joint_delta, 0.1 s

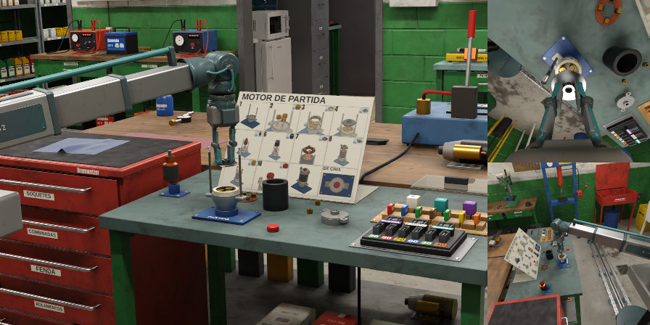R joints -62 97 155 149 0 -97 -78, 406 669 1038, 0 0 -100, 64 77 0, 21. Torso joints 676. Base. Camera 1421 -1046 1480, -48 85 -22, 88 48 -3

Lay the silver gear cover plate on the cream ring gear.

R500464497497501536500479 B500500500
